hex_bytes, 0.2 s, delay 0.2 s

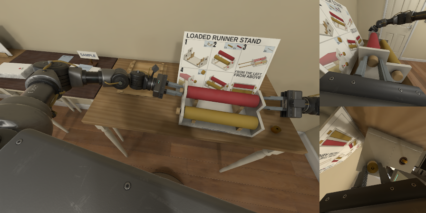R 458 432 332, -97 14 19, -9 53 -84, 30. L 96 432 406, 97 14 -19, -20 9 -98, 31. Base. Camera 527, 0 81 59, 100 0 0

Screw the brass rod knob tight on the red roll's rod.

8058018027F67F6810C877F98027FE80180B811C53800800800
